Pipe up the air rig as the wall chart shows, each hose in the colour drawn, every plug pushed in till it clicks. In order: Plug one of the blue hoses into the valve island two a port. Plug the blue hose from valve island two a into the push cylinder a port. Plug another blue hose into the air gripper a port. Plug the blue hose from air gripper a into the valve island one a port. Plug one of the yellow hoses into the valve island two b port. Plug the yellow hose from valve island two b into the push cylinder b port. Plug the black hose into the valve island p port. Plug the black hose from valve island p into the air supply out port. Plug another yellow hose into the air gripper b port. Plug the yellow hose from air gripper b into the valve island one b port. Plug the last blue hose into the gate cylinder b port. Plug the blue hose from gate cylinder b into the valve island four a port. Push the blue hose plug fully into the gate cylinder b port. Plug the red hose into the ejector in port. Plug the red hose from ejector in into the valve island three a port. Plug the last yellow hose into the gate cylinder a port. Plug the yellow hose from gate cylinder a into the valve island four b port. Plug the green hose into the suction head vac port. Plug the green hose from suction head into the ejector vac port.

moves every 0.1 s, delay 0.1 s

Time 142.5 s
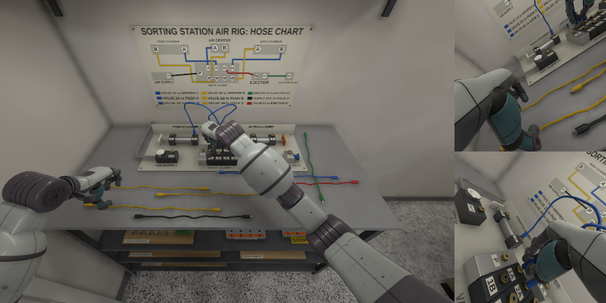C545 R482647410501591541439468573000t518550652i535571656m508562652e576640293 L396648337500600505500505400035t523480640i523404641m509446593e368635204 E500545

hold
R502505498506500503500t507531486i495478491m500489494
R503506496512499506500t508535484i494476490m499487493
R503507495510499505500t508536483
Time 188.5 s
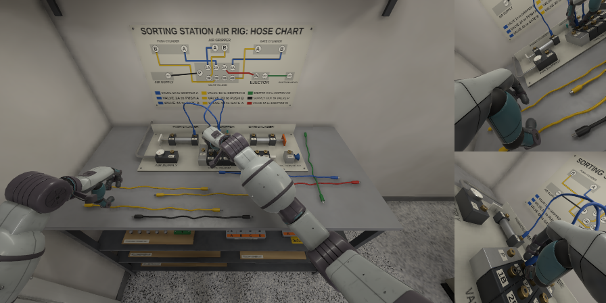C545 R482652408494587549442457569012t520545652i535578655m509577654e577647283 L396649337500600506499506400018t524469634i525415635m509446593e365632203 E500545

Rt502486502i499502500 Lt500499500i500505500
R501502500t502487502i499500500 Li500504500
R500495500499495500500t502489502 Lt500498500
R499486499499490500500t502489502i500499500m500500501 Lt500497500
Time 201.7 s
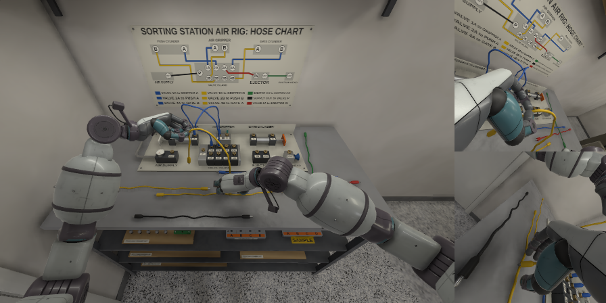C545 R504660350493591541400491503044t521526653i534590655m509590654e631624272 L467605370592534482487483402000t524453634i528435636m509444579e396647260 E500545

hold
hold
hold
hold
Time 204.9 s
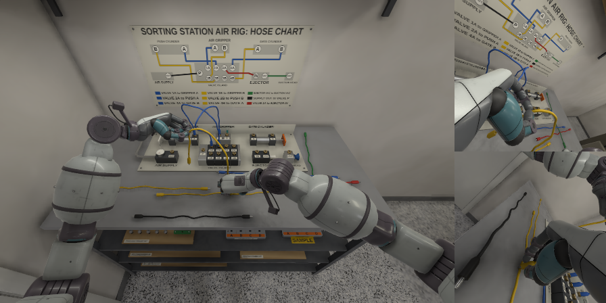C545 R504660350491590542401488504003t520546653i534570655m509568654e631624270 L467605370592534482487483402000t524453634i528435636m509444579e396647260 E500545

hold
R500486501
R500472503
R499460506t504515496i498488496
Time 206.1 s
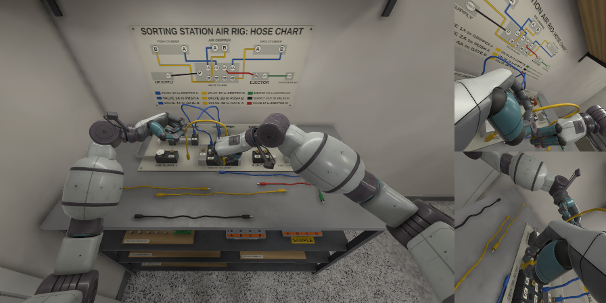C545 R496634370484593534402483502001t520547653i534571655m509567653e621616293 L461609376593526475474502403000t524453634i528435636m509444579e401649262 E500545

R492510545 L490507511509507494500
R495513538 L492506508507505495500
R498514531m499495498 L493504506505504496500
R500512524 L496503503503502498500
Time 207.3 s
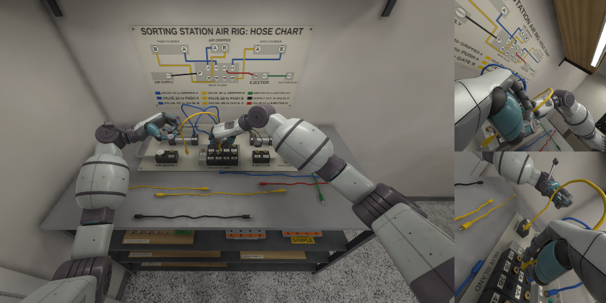C545 R492642397481593531402479502001t520547652i535570655m508567653e605616304 L456612381593520468464521409000t524453634i528435636m509444579e407648269 E500545

R502502498502500500500
R503503496504500500500
R503504495505500499500
R502503497504500499500
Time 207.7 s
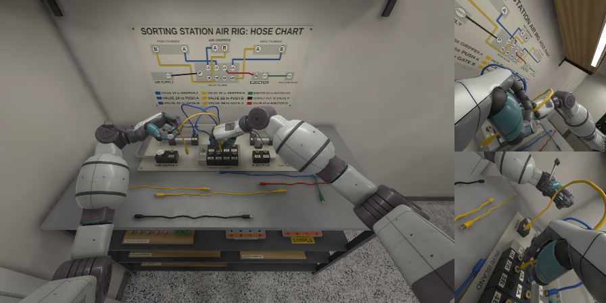C545 R493643396481592533402479502001t520547652i535570655m508567653e607617303 L456612381593520468464521409000t524453634i528435636m509444579e407648269 E500545

R500503499
R498503501
R497502502
R498503503
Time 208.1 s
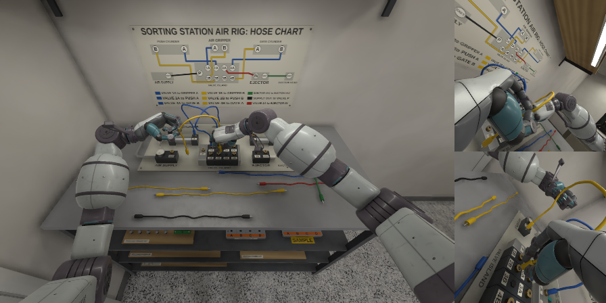C545 R493644395482591536402480501001t520547652i535570655m508567653e607618301 L456612381593520468464521409000t524453634i528435636m509444579e407648269 E500545

R499502502i496486494m500499500
R499502502
R498502502
R498502502
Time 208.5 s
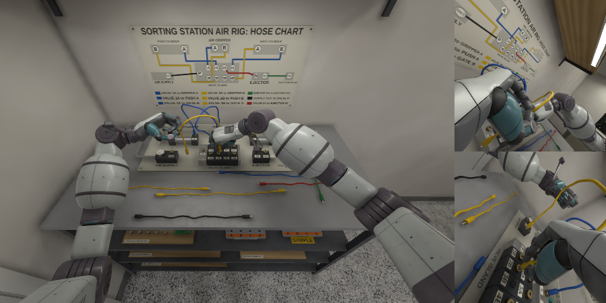C545 R492645396482591536402480501001t520547652i534570655m508567653e606618302 L456612381593520468464521409000t524453634i528435636m509444579e407648269 E500545

R498502502
R498502502
R497502502
R498502502
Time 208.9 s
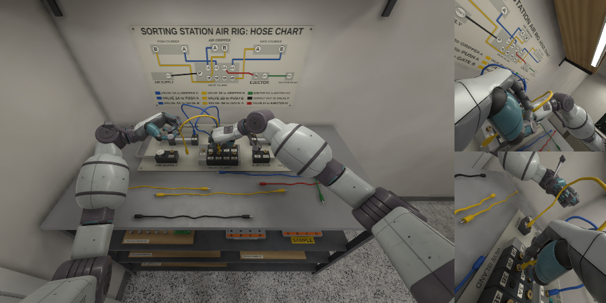C545 R491646397482591536402480501001t520547652i534570655m508567653e605618302 L456612381593520468464521409000t524453634i528435636m509444579e407648269 E500545

R498502502t506513496
R498503502
R498503502t506515495i497484494m500498500
R498503502t506514495i497485494
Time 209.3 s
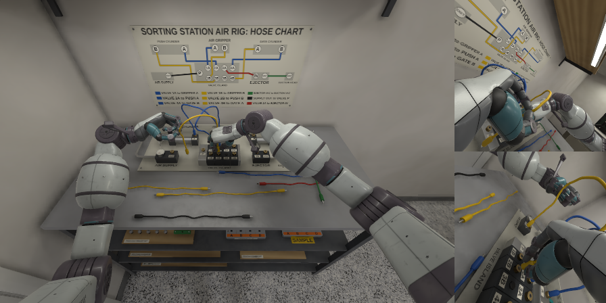C545 R490646398482591536402480501002t520547652i534570655m508567653e604618303 L456612381593520468464521409000t524453634i528435636m509444579e407648270 E500545

R500500500t506516495i496484494m500497499
hold
hold
R500500501
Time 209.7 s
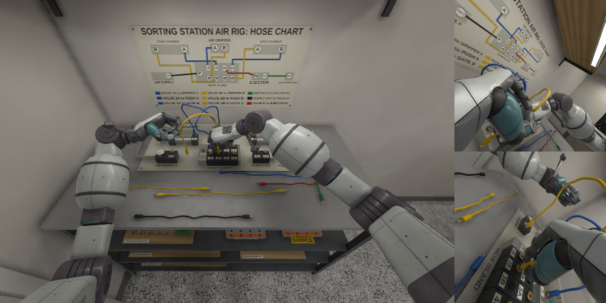C545 R490646398482591536402480501001t520547652i533570655m508566653e604618303 L456613381593520468464521409000t524453634i528435636m509444579e407648269 E500545

hold
hold
R500502500t507519493i497482492
R500504500t507520493m500497498
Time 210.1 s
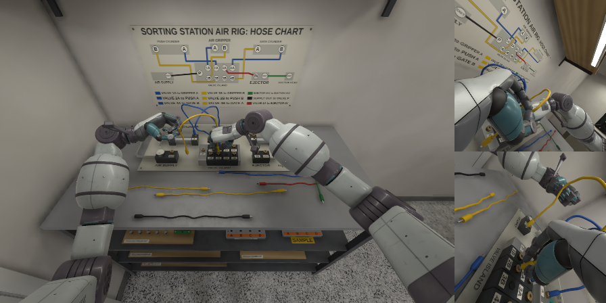C545 R490646398482592536402480501001t520546653i533570655m508566653e604618303 L456612381593520468464521409000t524453634i528435636m509444579e407648270 E500545

hold
hold
hold
hold
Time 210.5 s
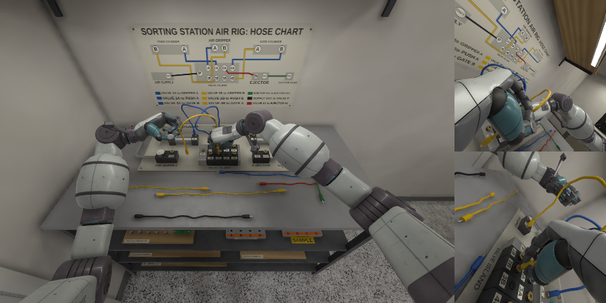C545 R490647398482591536402480501001t520547652i534570655m508566653e604619303 L456612381593520468464521409000t524453634i528435636m509444579e407648270 E500545

hold
R502503499502500504500
R504504498505500507500
R505504497506500509500
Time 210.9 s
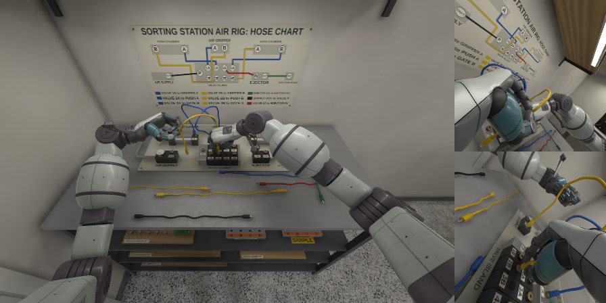C545 R490647398480591537402478501001t520547652i534570655m508566653e605619302 L456613381593520468464521409000t524453634i528435636m509444579e407648270 E500545

R505504498505500509500
R503506499503500506500i495481492
R501508500
R499509500
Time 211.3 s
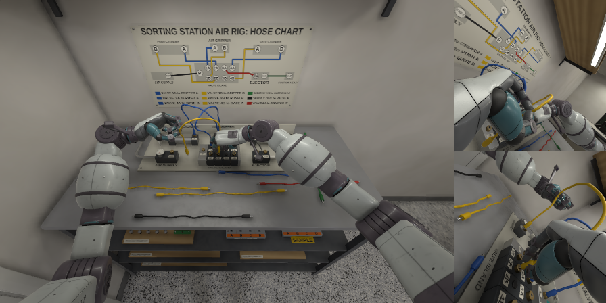C545 R491647397470585543406467499001t520547652i534570655m508566653e608624296 L456612381593520468464521409000t524453634i528435636m509444579e407648270 E500545

R499510501500500500500t508520493i497482493
R500512501
R500513501
hold
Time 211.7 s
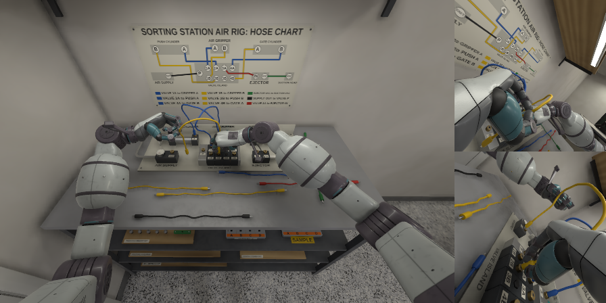C545 R491648398469585544406466499001t520547652i533571655m508566653e608625295 L456612381593520468464521409000t524453634i528435636m509444579e407648270 E500545

Rt504520492i498486495m500493496
hold
hold
R500507501
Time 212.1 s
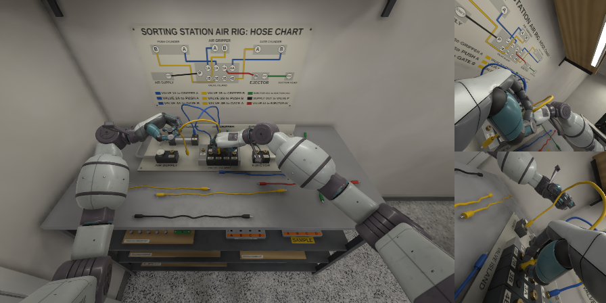C545 R491649397469585543406466499000t519549652i535571655m509567653e608625294 L456613381593520468464521409000t524453634i528435636m509444579e407648270 E500545

hold
hold
hold
Rt505518494i496485494
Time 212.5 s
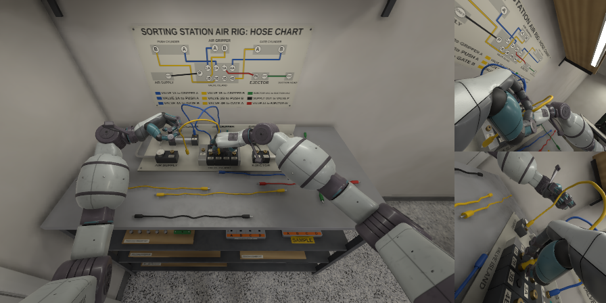C545 R491649397469585543406466499000t519549651i535571655m509567653e607625295 L456612381593520468464521409000t524453634i528435636m509444579e407648270 E500545

hold
hold
hold
hold
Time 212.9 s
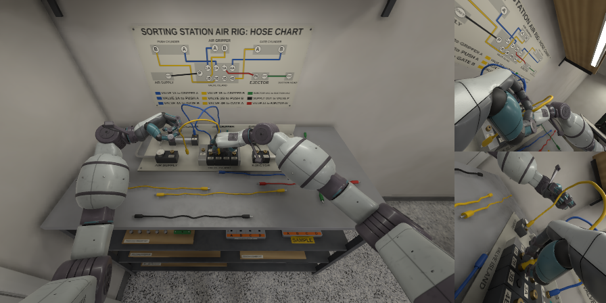C545 R491649397469585543406466499000t519549652i535571655m509567653e607625295 L456612381593520468464521409000t524453634i528435636m509444579e407648270 E500545

hold
R500503501t505515495i497487496m500494497
R500499501t502506498i499494498m500497499
R499499501t499500500i500500499m499500500
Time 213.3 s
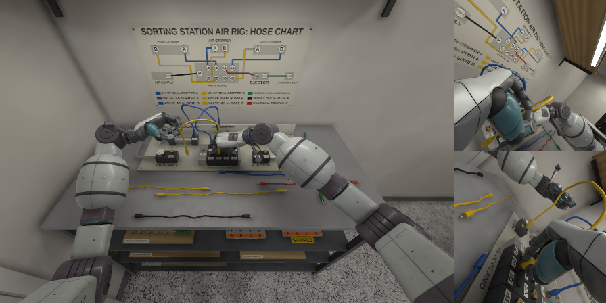C545 R492649397469585543406466499000t519549652i535572655m509567653e608625295 L456612381593520468464521409000t524453634i528435636m509444579e407648270 E500545

Rt499500500i500501500m500501500
Rt500499500i499501500
Ri499501500m500501499
Rt500498499i499501499m500503499
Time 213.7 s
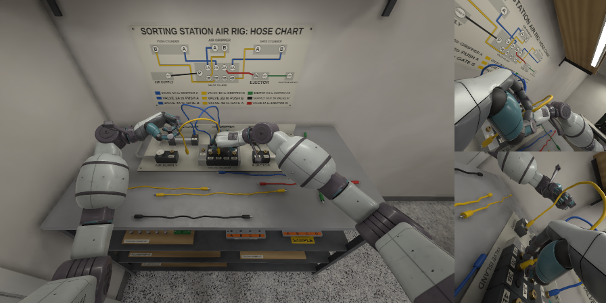C545 R491649397470585543406467499003t519547652i535574656m509568654e607625294 L456612381593520468464521409000t524453634i528435636m509444579e407648269 E500545

R500498499t501494500i499506499m500508500
R499487497t502488500i499509499m500513501
R497475492t502488501
R494470481t501492501i500504500m500507501
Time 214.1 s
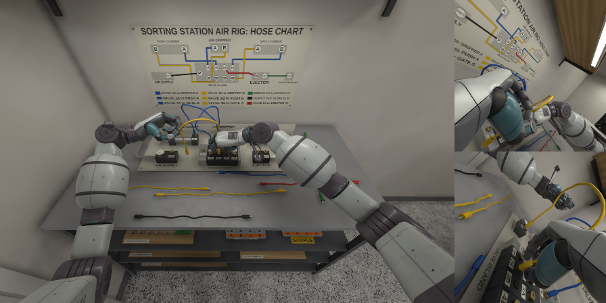C545 R491647397470585543406467499016t520541652i534579654m509576653e608624295 L456612381593520468464521409000t524453634i528435636m509444579e407648269 E500545

R491471470500499500500t501497501
R489477470503496498500
R488482476506493496500
R488487483508490495500
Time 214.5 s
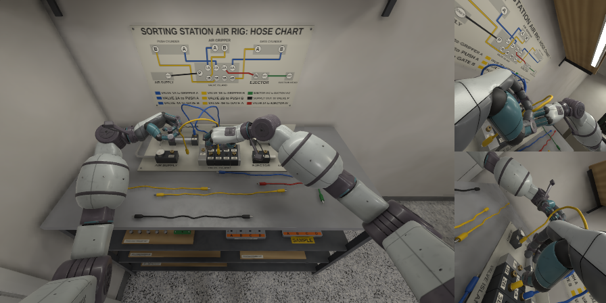C545 R488635387470584544405468496029t521533653i534583654m509583654e611622295 L456612381593520468464521409000t524453634i528435636m509444579e407648270 E500545

R489490488509488494500
R491492491510487493500
R491491492510487493500
R491492492509488493500
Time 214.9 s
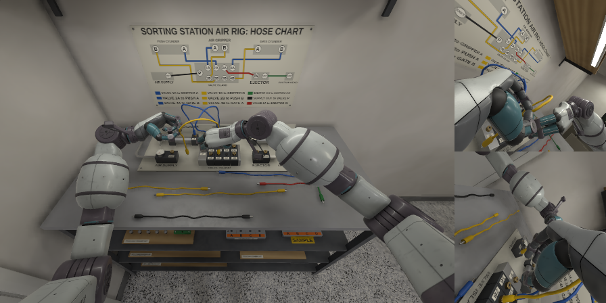C545 R484630381469580551405478478029t521533653i534583654m509583654e612619297 L456612381593520468464521409000t524453634i528435636m509444579e407648269 E500545

R492493493508490494500
R493494495506492495500
R495496496504493496500
R497497498502496498500
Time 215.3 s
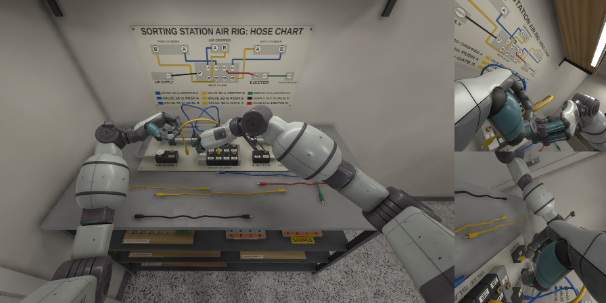C545 R480627379468577556408490462029t521533653i534583654m509583654e611615302 L456612381593520468464521409000t524453634i528435636m509444579e407648270 E500545

hold
R500500500500500500500
hold
R500500500
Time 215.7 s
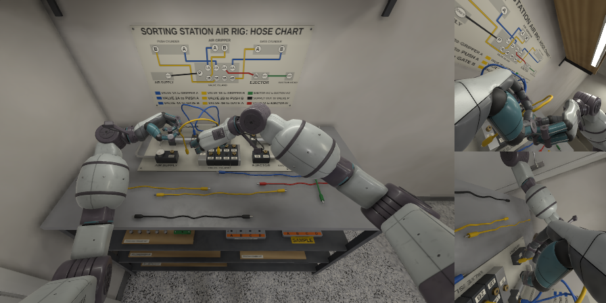C545 R479626378468576557409492459029t521533653i534583654m509583654e610614303 L456612381593520468464521409000t524453634i528435636m509444579e407648269 E500545

hold
R500501500t500499500m500501500
R492504499502500500500t500497500i500503500m500503500
R481509496503500499500
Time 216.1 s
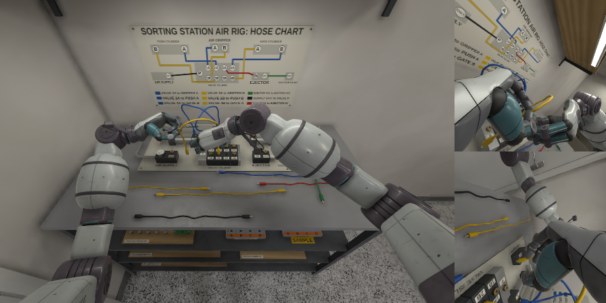C545 R479626378468576557409492459029t521533653i534583654m509583654e610614303 L456612381593520468464521409000t524453634i528435636m509444579e407648269 E500545

R470514493505500499500i500502500
R465516494506501499500
R466519501506501499500
R469520510504501499500
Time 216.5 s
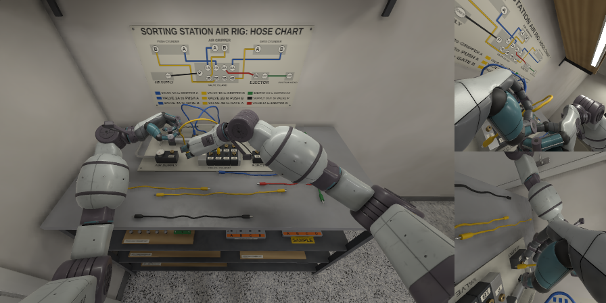C545 R469631377469573561409496459034t521531653i534586654m509585654e603618304 L456612381593520468464521409000t524453634i528435636m509444579e407648269 E500545

R476519518
R484517522501500500500
R490513521
R493510517
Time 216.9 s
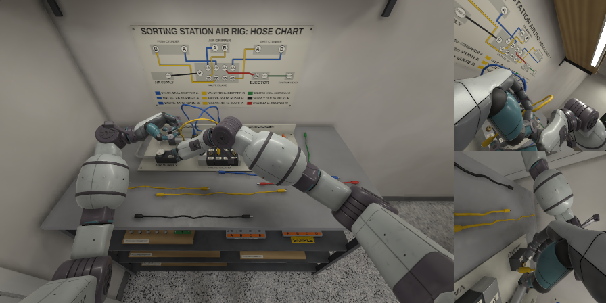C545 R459638383470571564409498459035t521531653i534586654m509586654e593621306 L456612381593520468464521409000t524453634i528435636m509444579e407648269 E500545

R496506510
hold
R500500500
hold
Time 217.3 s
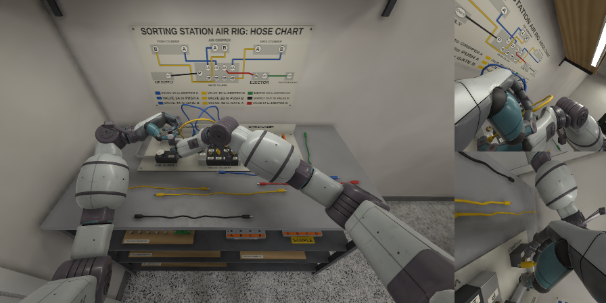C545 R457641388470571564409498459035t521531653i534586654m509586654e590621308 L456612381593520468464521409000t524453634i528435636m509444579e407648269 E500545

hold
hold
R500500501497500500500t500503500i500497500m500498500
R500499502495500500500t500505500i500495500m500496500
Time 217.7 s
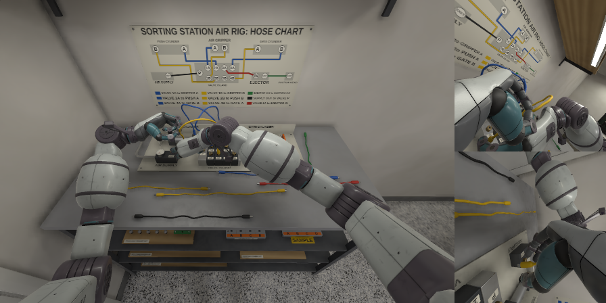C545 R457641388470570564409498459035t521531653i534586654m509586654e590621308 L456612381593520468464521409000t524453634i528435636m509444579e407648269 E500545

R500499502496500499500t500505500
Rt500504500i500495500m500496500
Rt500504500i500495500m500496500
Rt500504500i500495500m500496500
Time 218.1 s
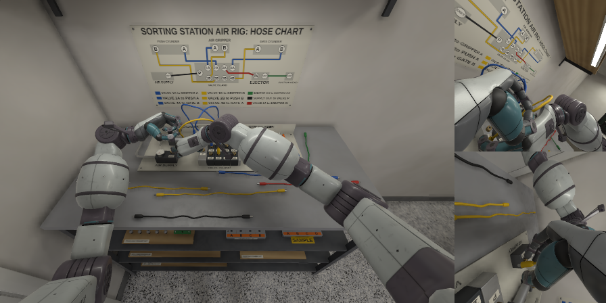C545 R457641388471574561409497459025t521536653i534580654m509581654e589620309 L456612381593520468464521409000t524453634i528435636m509444579e407648269 E500545

Rt500504500i500495500m500496500
Rt500504500i500495500m500496500
Rt500504500i500495500m500496500
Rt500504500i500495500m500496500
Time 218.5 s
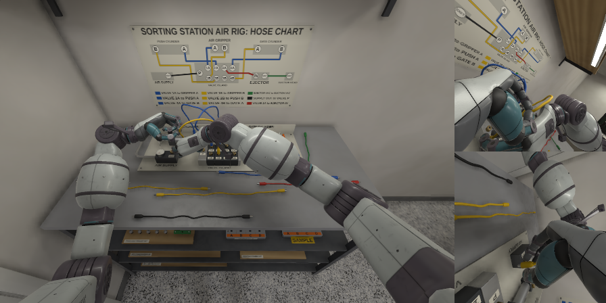C545 R457641388471574561409497459015t522540653i534574655m509576654e589620309 L456612381593520468464521409000t524453634i528435636m509444579e407648269 E500545

Rt500504500i500495500m501496500
Rt500499500i500499500m501496500
Rt500499500m500495500
Rm500495500
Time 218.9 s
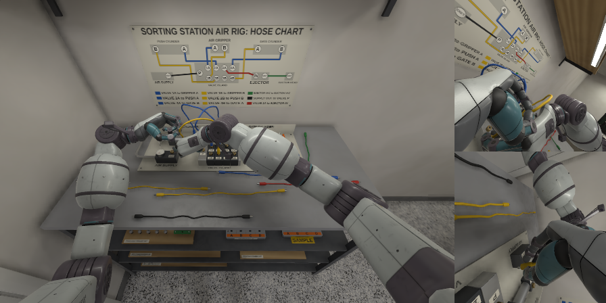C545 R457641388471574561409497459008t521543654i534570655m509571654e589620309 L456612381593520468464521409000t524453634i528435636m509444579e407648269 E500545

Rm500495500
Rt500505499i499497499m500499499
Rt501512497i499495498m499498498
Rt501513496i499494498
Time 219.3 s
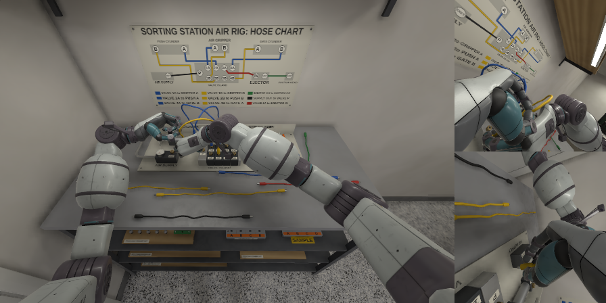C545 R457641388471574561409497459007t521541654i534570655m509567655e589620309 L456612381593520468464521409000t524453634i528435636m509444579e407648269 E500545

Rt501513496i499494498m499495498
Rt502514495i498492497m500494497
Ri498491497
Rt502514496i498490497
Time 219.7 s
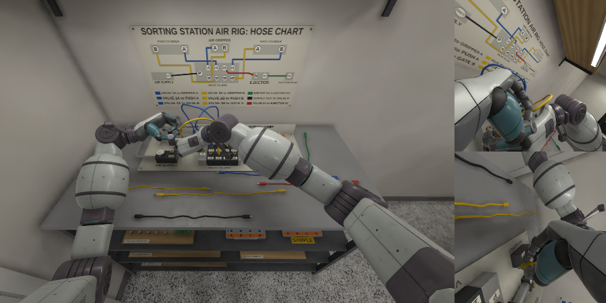C545 R457641388471574561409497459002t521546652i534570655m508567654e589620309 L456612381593520468464521409000t524453634i528435636m509444579e407648269 E500545

hold
hold
hold
hold
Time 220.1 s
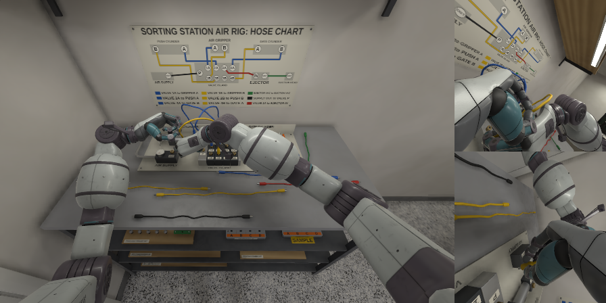C545 R457641388471574561409497459002t521546653i535569655m509567653e589620309 L456612381593520468464521409000t524453634i528435636m509444579e407648269 E500545

hold
hold
hold
hold
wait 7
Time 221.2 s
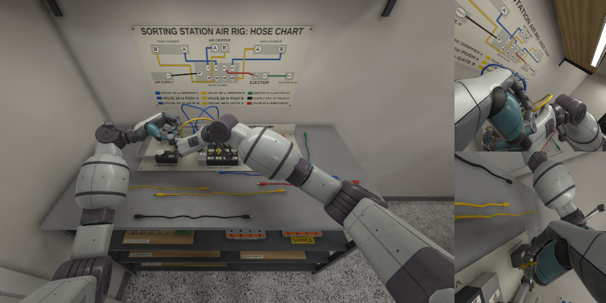C545 R457641388471574561409497459002t521546653i535569655m509567653e589620309 L456612381593520468464521409000t524453634i528435636m509444579e407648269 E500545

hold
Rt503514495i497490496m499496498
hold
hold
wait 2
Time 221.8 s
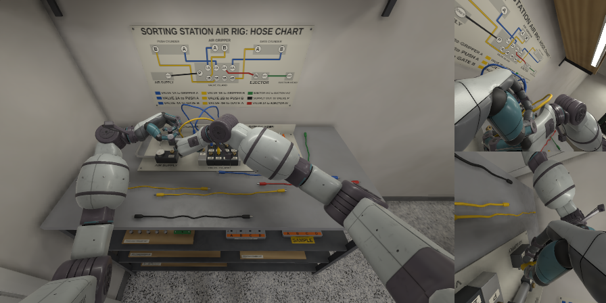C545 R457641388471574561409497459002t520546653i534569655m508567653e589620309 L456612381593520468464521409000t524453634i528435636m509444579e407648269 E500545

Li505521485
L499500500t502487494i502511493m500501503
Lt499509503i498488503m500500507
L499500501t497525506i496471505m500503510
L499500501t497528506i496471505m500502507
L497499501t498520503i497478503m500500507
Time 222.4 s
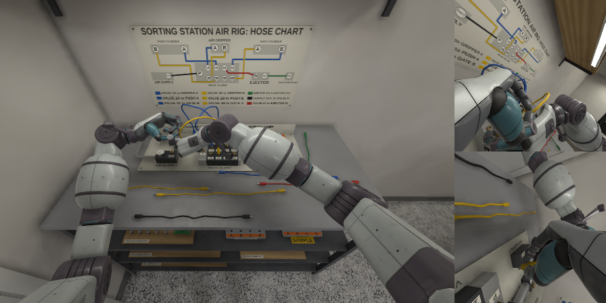C545 R457641388471574561409497459002t520546653i534569655m508567653e589620309 L455612381593520468464521409005t523460637i526424639m509446585e407648270 E500545

L491499500t500508501i499492501
L483498500t501502500m500499504
L472497500
R499499501 L464497499i500501500
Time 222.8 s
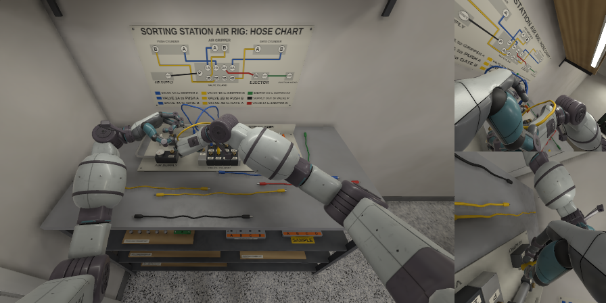C545 R457641388471574561409497459002t520546652i534569655m508567653e588620309 L452612381593520468464521409035t522480640i523403642m509446592e405647270 E500545

R495498502498505502500 L461500493500499502500
R490497504496510503500 L464506486500498505500
R486496505494514504500t505515495i497489495 L478511477501496511500
R483493506494517504500 L494515471501494515500
